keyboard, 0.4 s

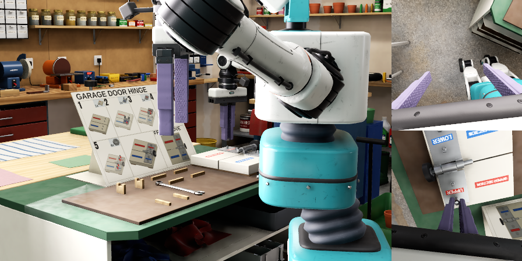R 108 347 1933, 0 100 0, -87 0 -49, 12. L -38 153 1000, 0 100 0, 16 0 99, 128. Base. Camera 437, 0 17 99, 100 0 0

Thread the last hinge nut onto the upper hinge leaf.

R> f17 w1 x12
